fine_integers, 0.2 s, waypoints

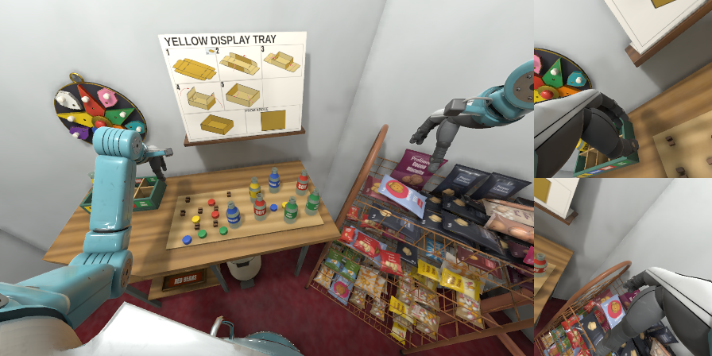R 565 -254 338, 0 0 -100, 100 0 0, 96, tips 15 -12 123, 21 106 124, 4 106 125. L 462 486 182, 4 1 -100, -77 -63 -4, 35, tips 15 -22 124, 21 -72 126, 4 -72 125. Base. Camera 123 22 595, 69 19 -70, 26 -96 0
56503,-25353,33824,22216,22208,-17,9600,1504,-1200,12308,2121,10562,12425,405,10632,12533,46189,48614,18229,-28083,13356,-496,3547,1530,-2151,12432,2126,-7221,12560,351,-7176,12510,0,0,0

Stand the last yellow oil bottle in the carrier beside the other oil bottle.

56506,-25364,33817,22211,22221,-12,9600,1500,-1198,12309,2123,10560,12426,403,10630,12534,49197,38129,18321,-27578,14535,-407,3567,1503,-2163,12432,2122,-7245,12558,355,-7181,12507,6,30,2
